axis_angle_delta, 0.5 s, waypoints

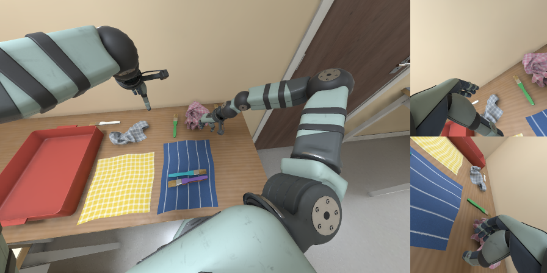R 502 -252 79, 5 -5 -100, 80 60 1, 40, tips 12 13 105, 17 65 105, 3 66 105, -11 66 102. L 561 -29 317, 0 0 -100, -100 0 0, 81, tips 13 10 103, 18 -89 104, 3 -89 105, -11 -90 102. Base. Head -28 55. Camera 118 -37 641, 50 -27 -82, -47 -88 0

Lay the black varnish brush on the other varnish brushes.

right position: 8.6 -14.3 -1.4; rotation: -0.02 -0.01 1.00 34.2; gripper: 4.0; thumb: 0.0 0.0 0.0; index: 0.0 -0.1 0.0; middle: 0.0 0.0 0.0; ring: 0.0 0.0 0.0
left position: 0.0 0.0 0.0; rotation: -0.98 -0.01 0.17 0.1
base: 0.0 0.0 0.0
head: 0.1 0.0
